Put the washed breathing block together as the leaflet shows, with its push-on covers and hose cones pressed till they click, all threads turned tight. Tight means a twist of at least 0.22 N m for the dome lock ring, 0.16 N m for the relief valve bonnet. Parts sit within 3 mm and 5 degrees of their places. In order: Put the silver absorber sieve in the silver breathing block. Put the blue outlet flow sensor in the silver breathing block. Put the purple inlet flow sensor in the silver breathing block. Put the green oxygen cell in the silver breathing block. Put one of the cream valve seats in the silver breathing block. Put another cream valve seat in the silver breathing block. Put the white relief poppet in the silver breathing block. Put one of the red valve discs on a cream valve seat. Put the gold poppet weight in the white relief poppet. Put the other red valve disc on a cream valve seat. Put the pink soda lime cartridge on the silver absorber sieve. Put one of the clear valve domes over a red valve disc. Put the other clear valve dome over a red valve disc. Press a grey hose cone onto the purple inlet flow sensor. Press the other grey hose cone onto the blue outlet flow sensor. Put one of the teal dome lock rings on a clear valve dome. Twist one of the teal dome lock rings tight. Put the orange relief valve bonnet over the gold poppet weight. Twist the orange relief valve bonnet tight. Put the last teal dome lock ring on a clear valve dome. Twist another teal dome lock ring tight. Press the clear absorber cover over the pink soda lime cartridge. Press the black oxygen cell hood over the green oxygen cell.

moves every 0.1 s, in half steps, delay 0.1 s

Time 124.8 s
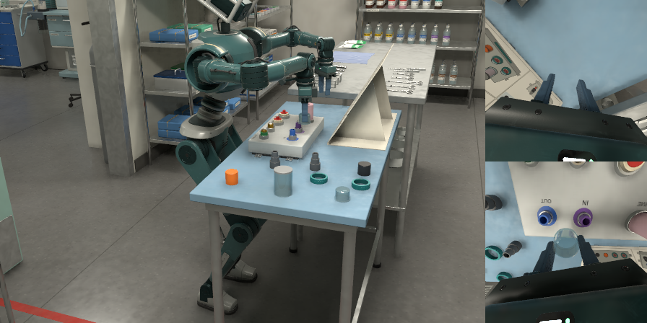C523 R552651716502600500508500600043e508594657 L589657819500600500461500592043e557604887

R430486589500482502500
R437494593500482502500
R450504590502484502500
R464514582502486500500
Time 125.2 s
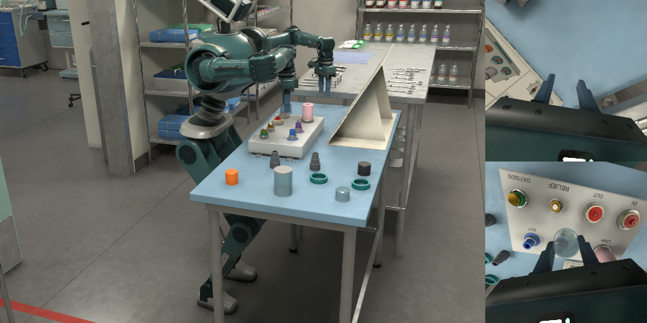C523 R537648735501600499494501600043e517591664 L589657819500600500461500592043e557603887

R479520567502490500500
R492520548
R497520524
R500520506
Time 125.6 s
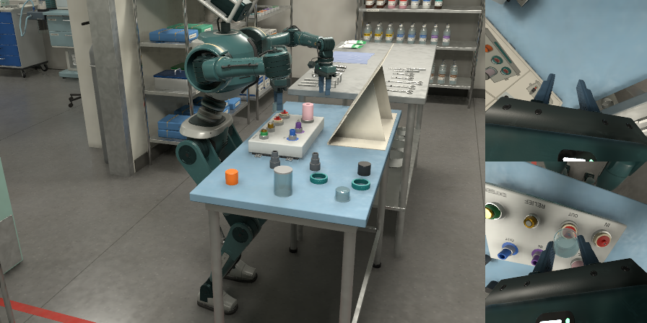C523 R532652750501600500487500599043e528592676 L589657819500600500461500592043e557603887

R500514500
R500506500
R500502500
hold
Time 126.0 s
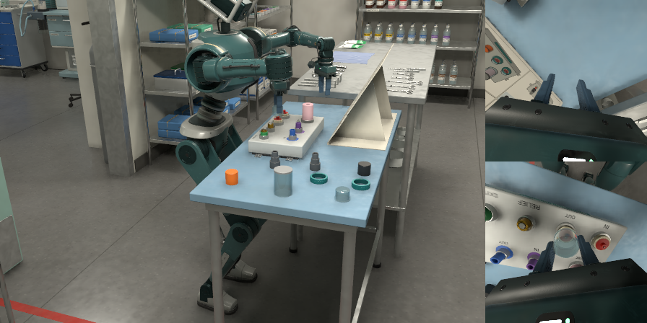C523 R532655751501600500487500599043e529593677 L589657819500600500461500592043e557603887

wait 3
R500502500
R500506500
R500510500
R500512500
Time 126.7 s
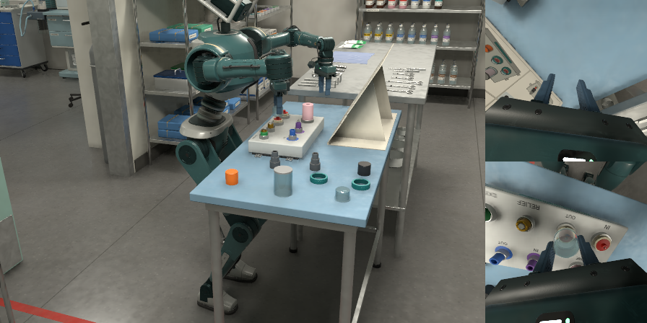C523 R532656751501600500487500599043e529594677 L589657819500600500461500592043e557603887

R500512500
R500510500
R500510500
R500510500e500498500
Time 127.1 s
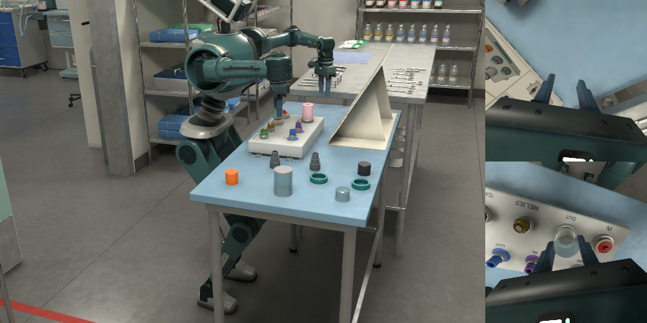C523 R532658751500600500487500599043e529595677 L589657819500600500461500592043e557603887

R500510500
R500510500
R500512500
R500512500
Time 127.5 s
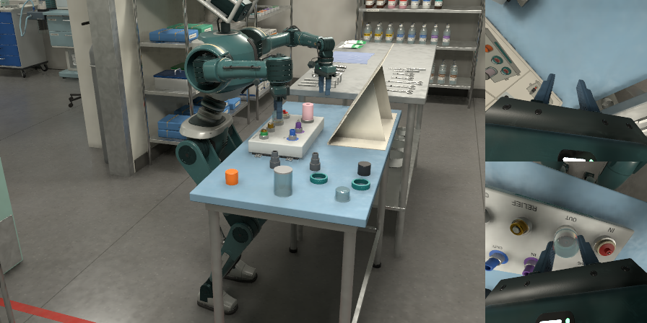C523 R532661751500600500487500599043e529596677 L589657819500600500461500592043e557604887

R500508500
hold
hold
hold
R500500500500500500511
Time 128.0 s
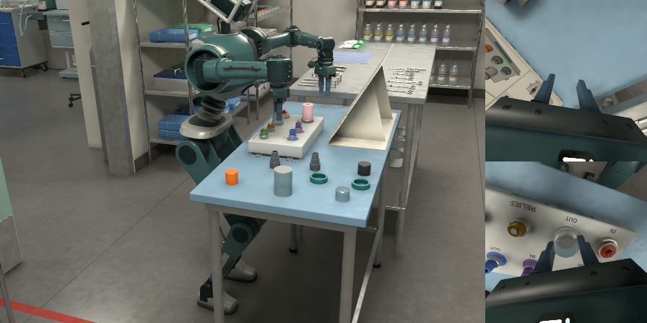C523 R532662751500600500487500599043e529597677 L589657819500600500461500592043e557604887

hold
hold
hold
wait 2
R500488500
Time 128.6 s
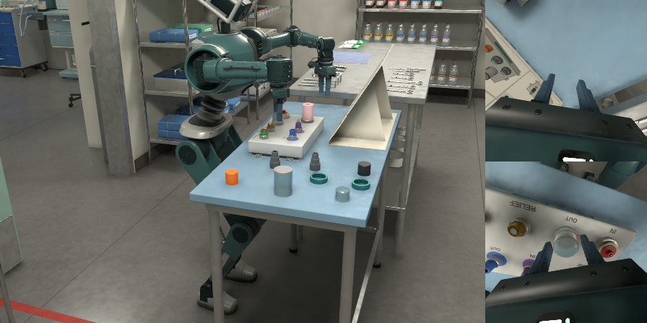C523 R532662751500600500487500599054e529597677 L589657819500600500461500592043e557604887

R500466500
R505450484500504498500
R514442455500512498500
R524448421500522496500
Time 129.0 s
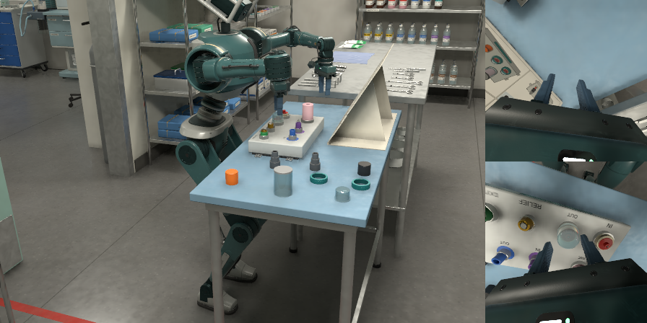C523 R533654748502600500489500599054e528593676 L589657819500600500461500592043e557604887

R531468395500528494500
R536486384498530494514
R538498378498532496500e407506431
R538502378498534494500
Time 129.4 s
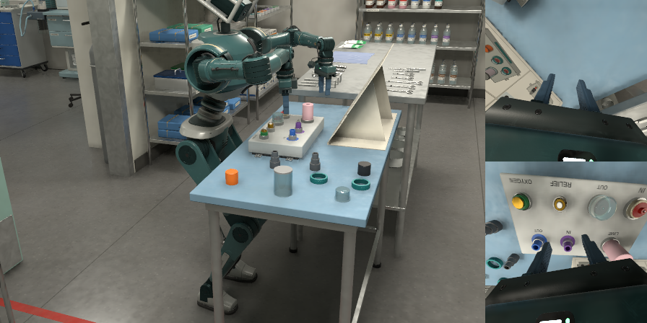C523 R539648725506600500510499599063e510591659 L589657819500600500461500592043e557604887

R536506378496532494500
R536510378496532494500
R536512378496532494500
R536514380496532494500
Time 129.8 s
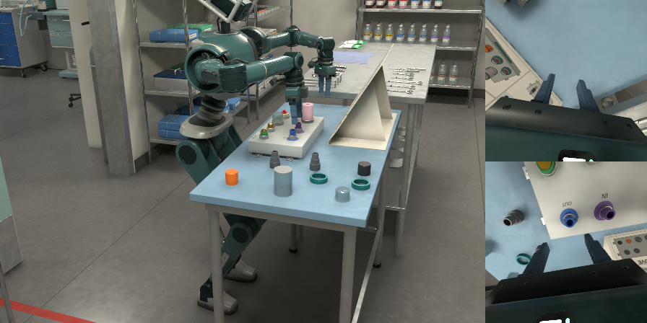C523 R547649698510599497535499594068e491595648 L589657819500600500461500592043e557603888

R536514380496532494500
R536516380496534494500e468504492
R536516380494534494500
R536516380494532494500
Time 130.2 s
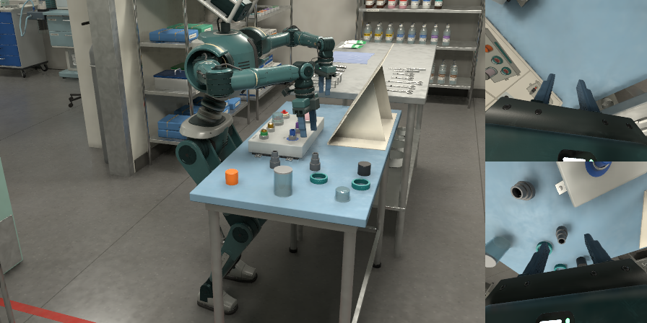C523 R554652672512599492557499582068e481597645 L589657819500600500461500592043e557604888

R536518380494532496500
R536520380494532496500
R536522382494532494500
R536522382494532494500
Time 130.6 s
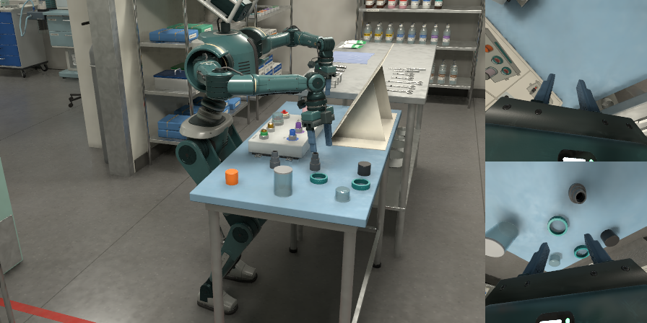C523 R562656645513598486575499566068e481599645 L589657819500600500461500592043e557604887

R538522382492532496500
R535524390492532496500
R533522400494528496500
R526520417494520498500
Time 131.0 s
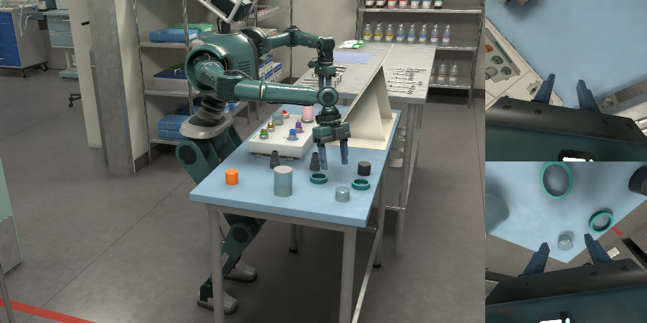C523 R568661619511597479589499545068e489602647 L589657819500600500461500592043e557604887

R521516439496510498500
R516516465498504498500
R509518486
R506516498
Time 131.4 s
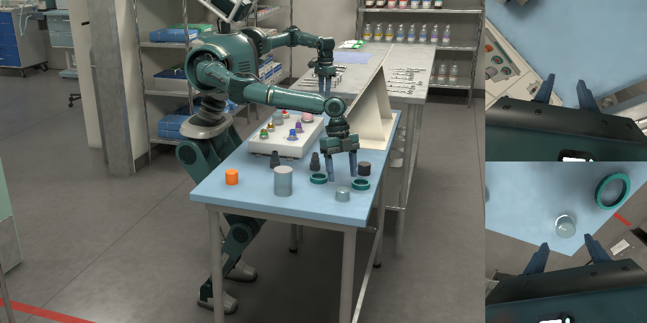C523 R571665607510597477592499538068e498605651 L589657819500600500461500592043e557604887

R504510502
hold
R500502500
hold
hold
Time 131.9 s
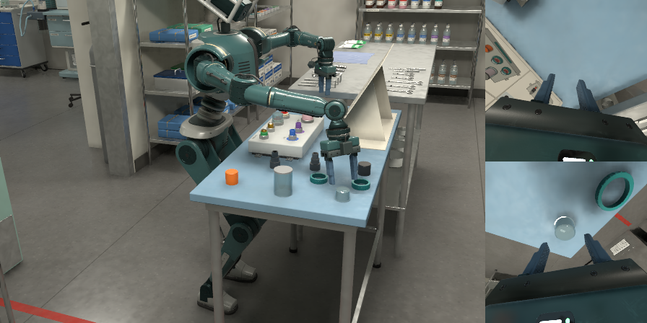C523 R572667607511597476592499539068e499606651 L589657819500600500461500592043e557604887

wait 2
R500512500
R500526500
R500536498
R502538498500500500488
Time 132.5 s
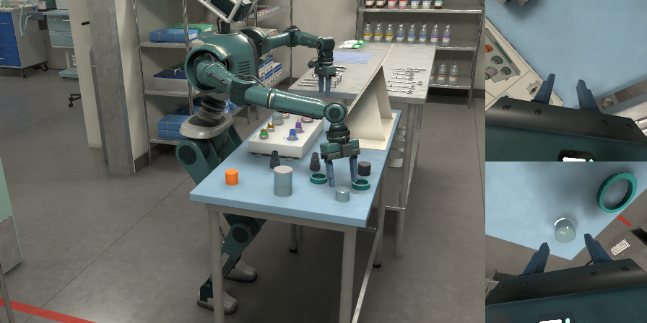C523 R572669607511597476592499539068e499607651 L589657819500600500461500592043e557604887

R500532500
R500524500
R500514500
R502508502
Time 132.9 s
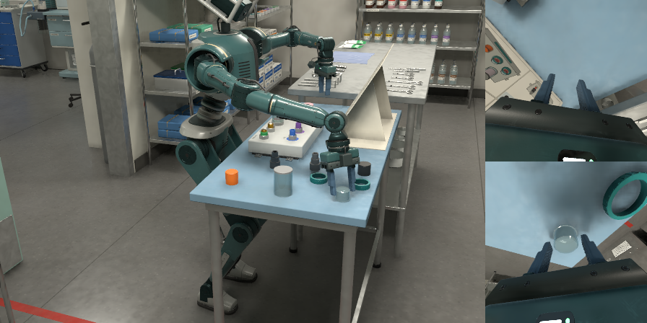C523 R572676607511597476592499539056e501611652 L589657819500600500461500592043e557604887

R500502500
hold
R500500500500500500483
R500500500
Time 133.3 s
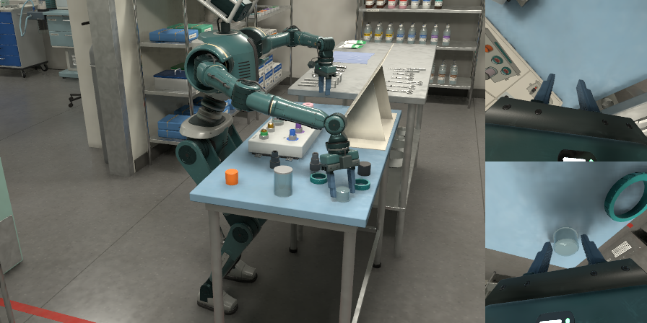C523 R572677607511597476592499539056e501611652 L589657819500600500461500592043e557604887

hold
hold
hold
hold
R500500500500500500494
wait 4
R497484512500498500500
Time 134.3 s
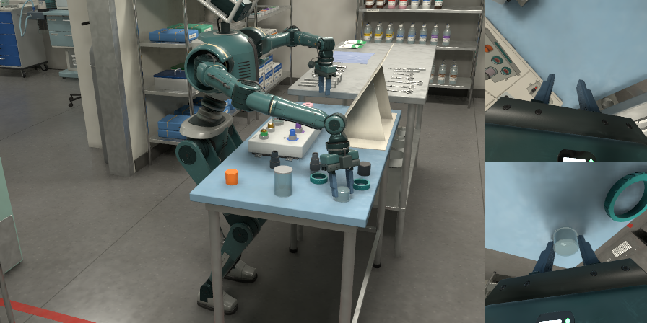C523 R572677607511597476592499539043e501611652 L589657819500600500461500592043e557604887

R495466528500494500500
R489456556500484500500e453464478
R484458583500472500500
R481460603500464500500
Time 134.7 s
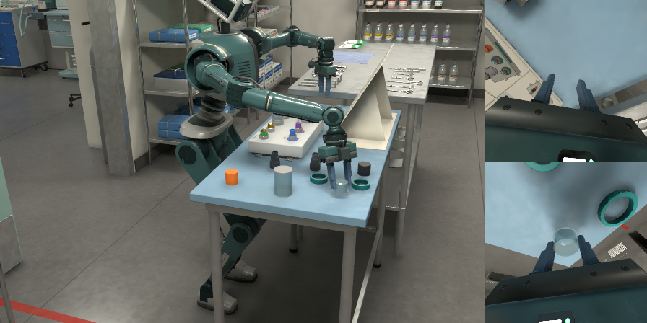C523 R571671613512596477590499544043e495607649 L589657819500600500461500592043e557604887

R478460613502460502500
R478464619502460502500
R478466621502458502500
R478468621502458500500
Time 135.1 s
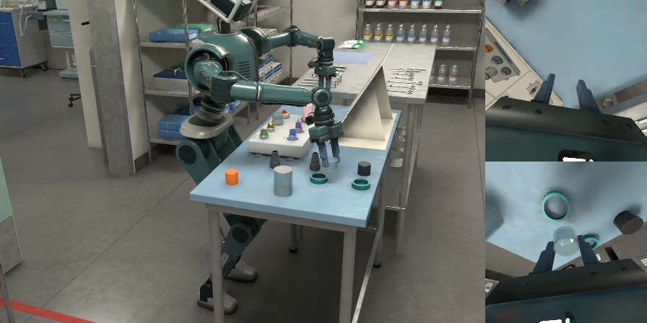C523 R567663638518596481573500568043e483602645 L589657819500600500461500592043e557603887

R476472621502460500500
R476474623502460502500
R478476625500458502500
R478478625500458502500e522486505
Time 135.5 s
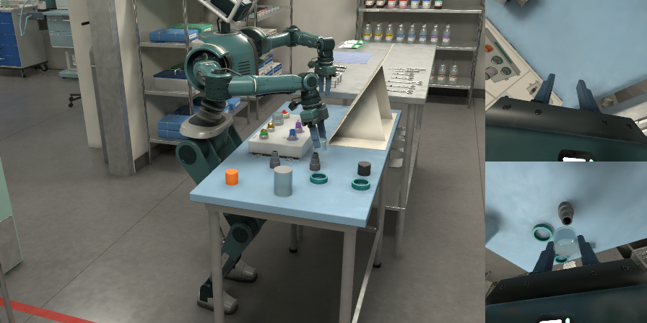C523 R562656664523596487549500587043e480600645 L589657819500600500461500592043e557603887

R476478625502458502500e532480510
R476478625502458500500
R476480627502460500500
R476482627502460500500
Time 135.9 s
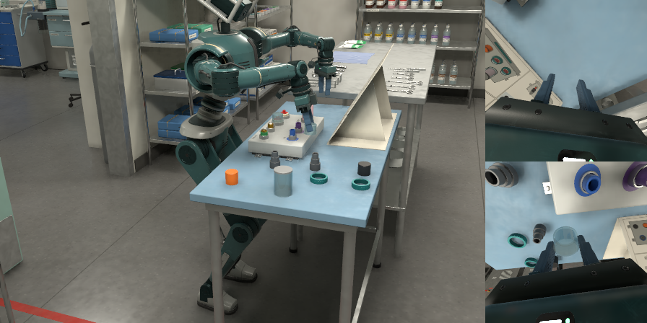C523 R556652692526596495519500598043e486597647 L589657819500600500461500592043e557604887

R476484627500458500500
R476486625500458500500
R474488625502460502500e582478550
R474490627502460502500e585476560
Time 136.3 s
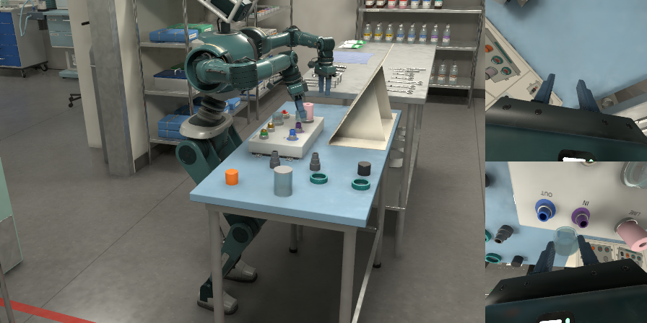C523 R551648719526596502488501599043e502594653 L589657819500600500461500592043e557604887

R474494627502460500500
R472498627502460500500
R472502625502460500500
R474508615502462500500
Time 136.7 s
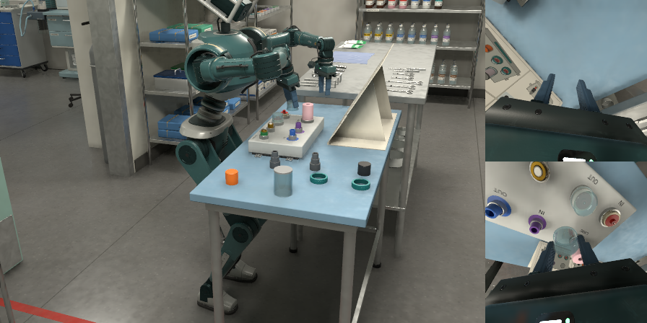C523 R546647747524597510459501591043e521590669 L589657819500600500461500592043e557604887

R479514601500468500500
R484520575500480500500
R488522549
R495522524
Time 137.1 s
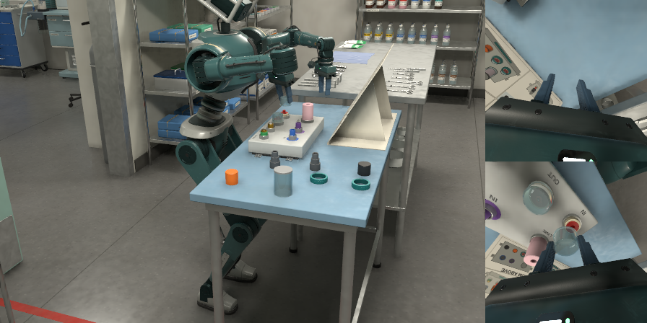C523 R541650769520597515439501579043e534591687 L589657819500600500461500592043e557604887

R500520506
R500514500
hold
hold
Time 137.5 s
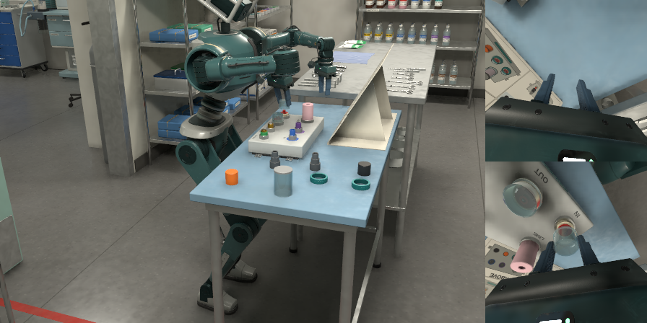C523 R541654772520597515439500579043e536593690 L589657819500600500461500592043e557604887

R500500500
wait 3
R500502500
R500508500
R500510500
R500510500
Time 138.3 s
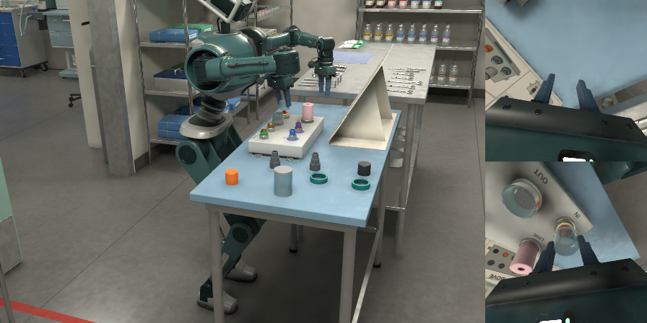C523 R541655772520597515439501579043e536593691 L589657819500600500461500592043e557604887

R500512500
R500512500
R500510500
R500510500
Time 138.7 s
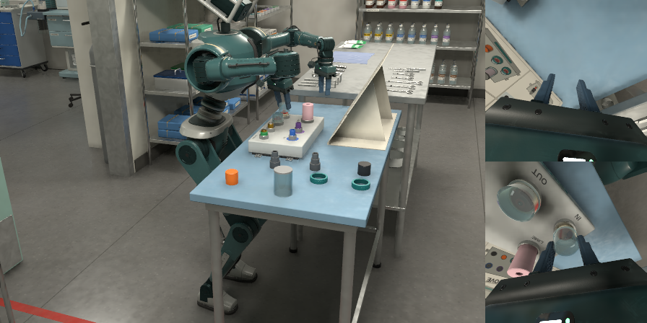C523 R541657772520597515439500579043e536595691 L589657819500600500461500592043e557604887

R500512498
R500512498
R500510500
R500510500
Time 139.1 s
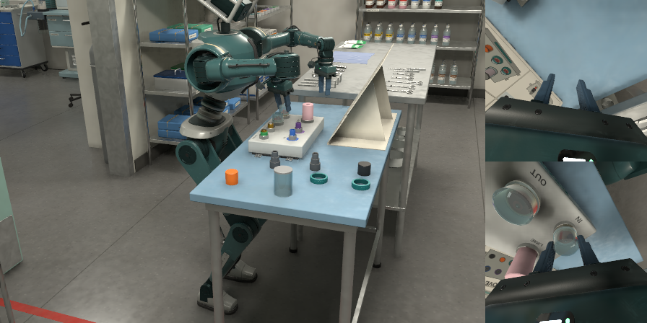C523 R541660772520597515439500579043e537596691 L589657819500600500461500592043e557604887

R500508500
R500504500
hold
R500502500500500500500
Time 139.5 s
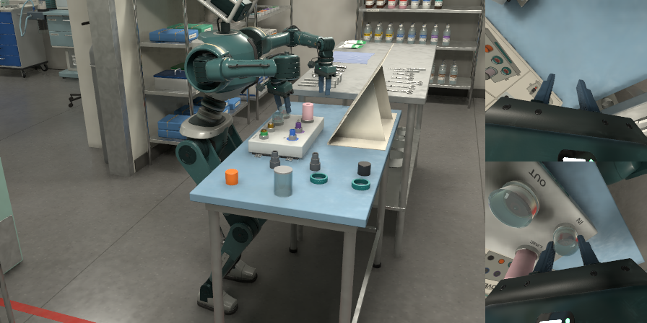C523 R541661772520597515439500579043e537597691 L589657819500600500461500592043e557604887

hold
R500502500500500500511
hold
hold
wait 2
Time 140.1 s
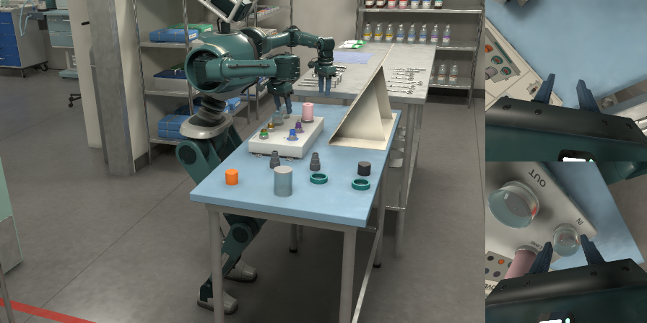C523 R541661772520597515439500579054e537597691 L589657819500600500461500592043e557604887

hold
R500488500
R500466500
R503446484500506500500
R508436454498518502500
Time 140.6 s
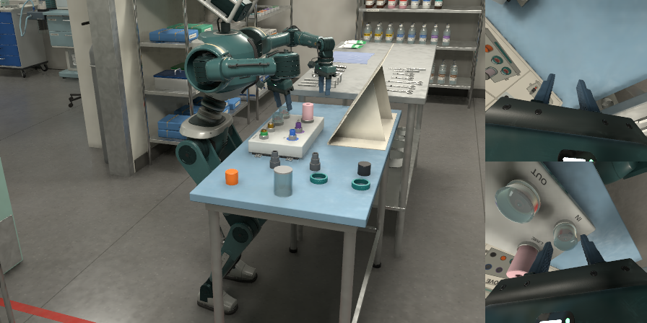C523 R541656771521597515439500579054e536595690 L589657819500600500461500592043e557604887

R516444423498530506500
R521464393496538508500e444476417
R524484377496542510507e432488411
R524496373496544510500
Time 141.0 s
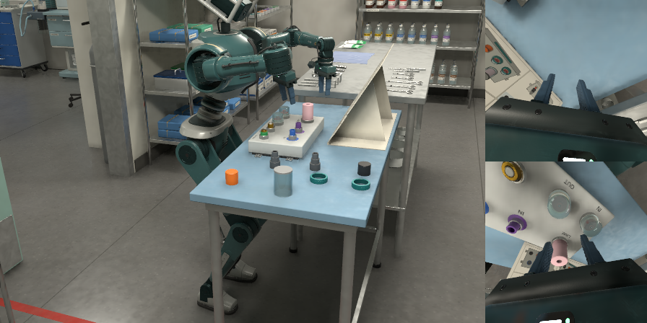C523 R544646753520598509460500592054e528589677 L589657819500600500461500592043e557604887

R524504371496546508500
R524508373498546508500
R524512375498544510500
R522516375500544510500
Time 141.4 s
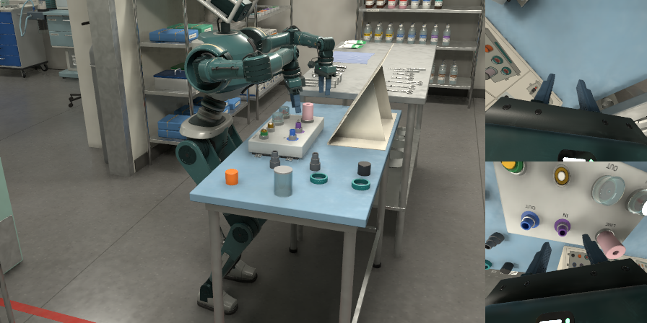C523 R549647725514599502493499600061e511591659 L589657819500600500461500592043e557604888

R522518375500546508500e430512459
R522520377500546508500
R522520377500544508500
R522524379502544508500
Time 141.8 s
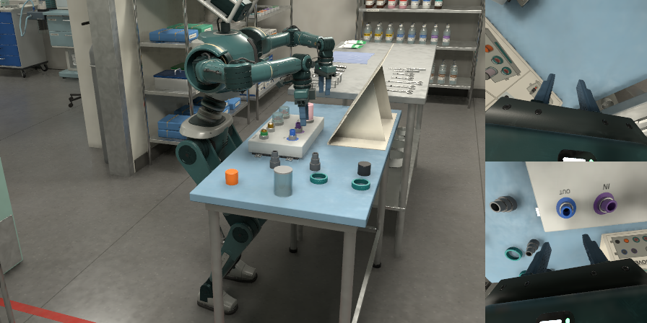C523 R553651697507600499528499596061e495594650 L589657819500600500461500592043e557604888

R520524385502544508500
R517524395502540506500
R516522415502530504500
R513520437502516502500
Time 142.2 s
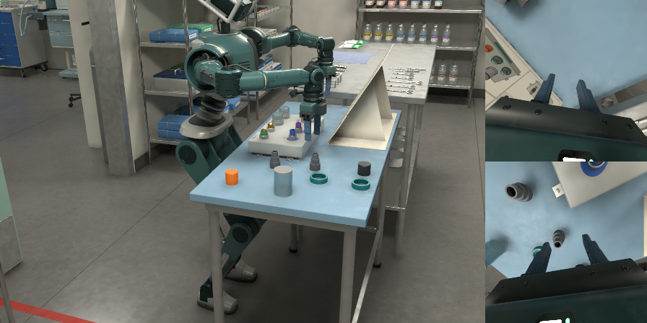C523 R557656673502600500556499583061e488598647 L589657819500600500461500592043e557604887

R508518460500506500500
R505518484498502500500
R502516498
R502510502
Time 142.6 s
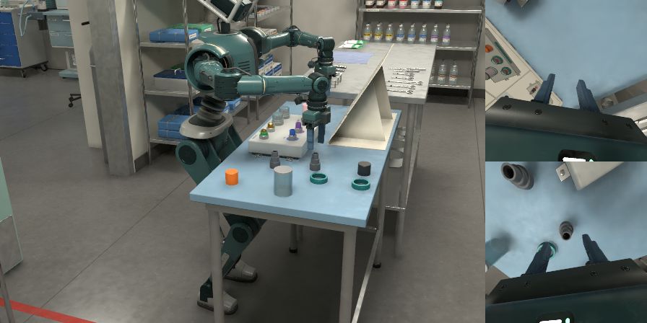C523 R559660666501600500560499580061e487600646 L589657819500600500461500592043e557604887

R500504502
hold
R500500500
Re498492500
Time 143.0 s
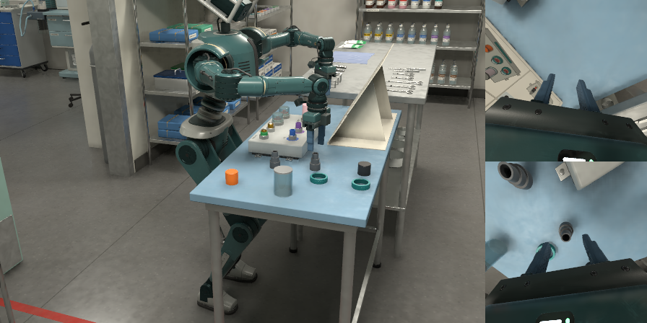C523 R559661666501600500560500580061e487601647 L589657819500600500461500592043e557604887

hold
hold
hold
R500514500
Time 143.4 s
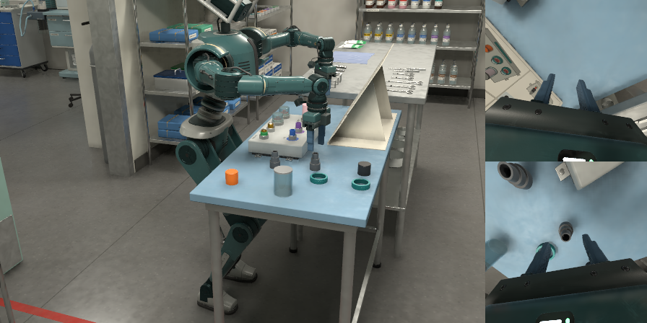C523 R559661666501600500560499580061e487600647 L589657819500600500461500592043e557604887

R500530498
R500546498
R500554500
R500556500
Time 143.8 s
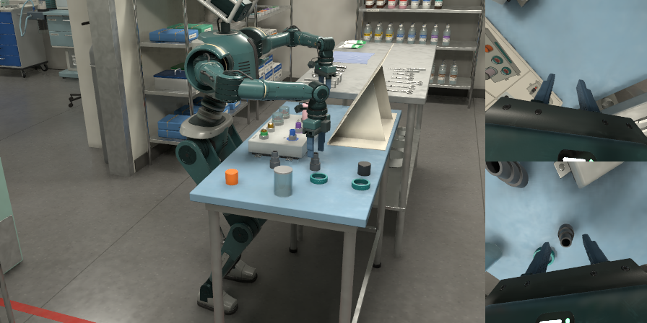C523 R559669666501600500560500580061e488602647 L589657819500600500461500592043e557604887

R500550500500500500488
R500538500
R500524500
R500514500
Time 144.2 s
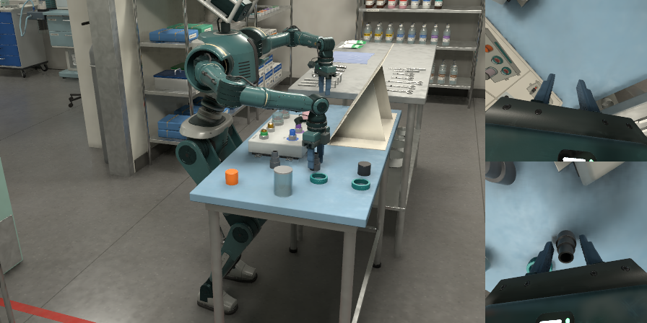C523 R559678666500600500560500580049e489606647 L589657819500600500461500592043e557604887

R500508500
hold
hold
R500500500500500500476
hold
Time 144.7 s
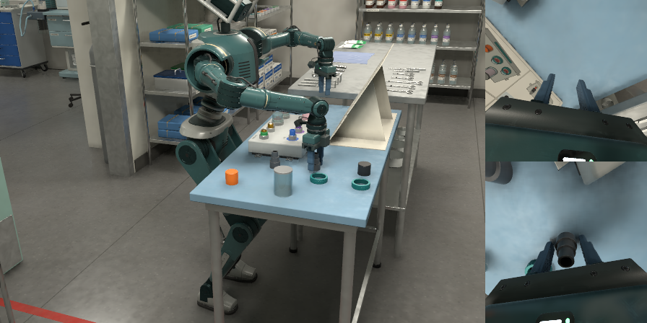C523 R559680666501600500560500580049e489607647 L589657819500600500461500592043e557604887

hold
hold
hold
hold
R500480508
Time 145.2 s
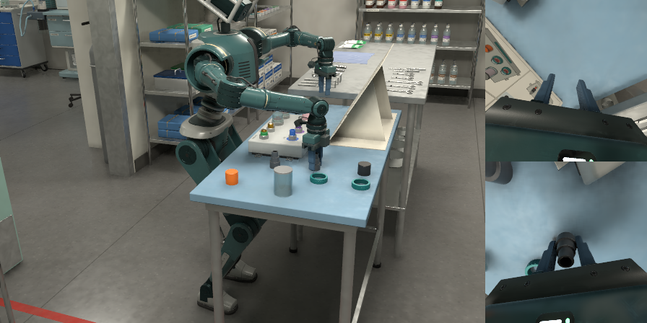C523 R559680666501600500560500580036e489607647 L589657819500600500461500592043e557604887

R499458518
R494442540500494500500
R491434564500490500500
R488434584500488500500e518470507
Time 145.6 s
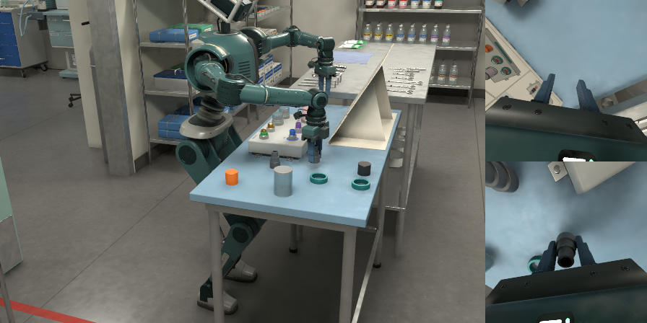C523 R558672670501600500559499581036e489604647 L589657819500600500461500592043e557604887

R485436597500486500500e527468511
R485444605502486502500e533472514
R485450607502486502500e543472520
R485456611500486500500
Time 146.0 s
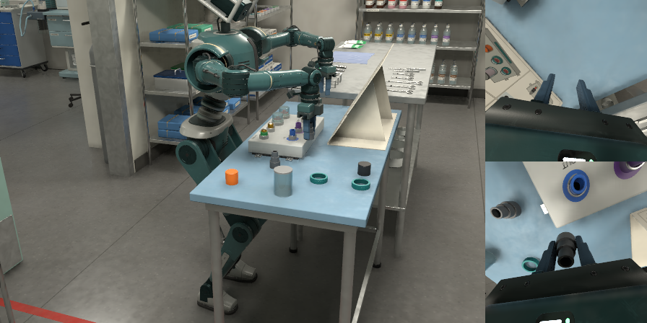C523 R555658691501600500550500586036e494598649 L589657819500600500461500592043e557604887

R483464611500488500500
R483478605502488500500
R487490595502488500500
R490506572
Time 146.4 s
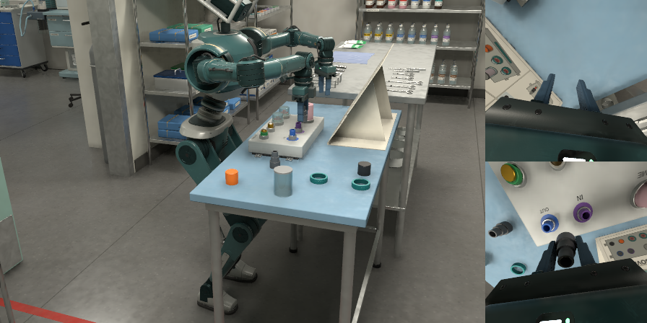C523 R552650715501600500542500591036e507593656 L589657819500600500461500592043e557604887

R494518548500496500500
R495522524
R498520508
R500514500
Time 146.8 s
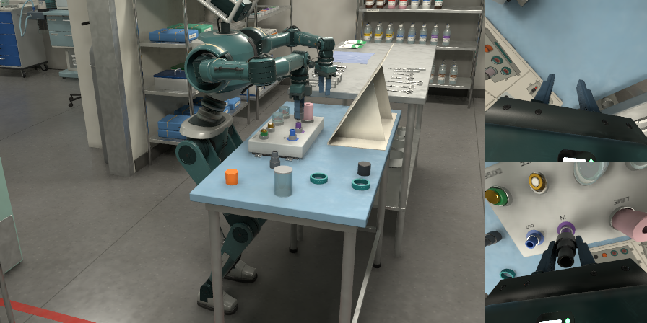C523 R550653726501600500538500593036e515594662 L589657819500600500461500592043e557604887

R500508498
hold
hold
hold
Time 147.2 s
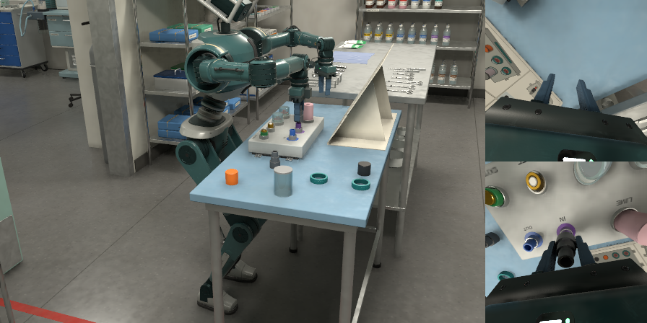C523 R550655726501600500538500593036e515595662 L589657819500600500461500592043e557604887

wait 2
R502502500
R502506500
R500510500
R500512500
R500512500
